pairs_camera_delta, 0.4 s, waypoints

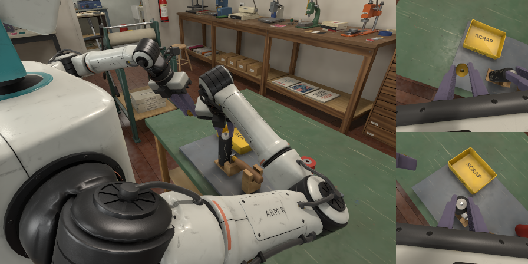R 88 -1 736, 19 41 89, 96 12 -26, 24. L -25 -72 812, 44 55 71, 81 9 -58, 29. Base. Camera 550, -4 -84 -54

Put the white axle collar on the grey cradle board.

R: position x=+19 y=-26 z=-17 rotation rx=+0.2 ry=-0.7 rz=-0.5 grip=-24 | L: position x=-1 y=+0 z=-1 grip=-28 | base forward=+0 left=+0 turn_left=+0.0
